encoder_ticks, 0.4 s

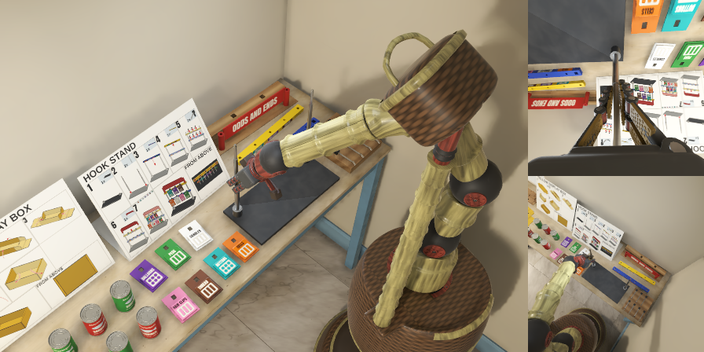R joints -44 -10 32 108 -39 27 63, 485 326 167, 52 11 -85, -22 98 -1, 11. Torso joints 59. Base. Camera -422 840 1481, 52 -35 -78, -54 -84 1
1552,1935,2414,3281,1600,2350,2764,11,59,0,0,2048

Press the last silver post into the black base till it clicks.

1553,1936,2418,3281,1596,2346,2769,0,59,0,0,2048
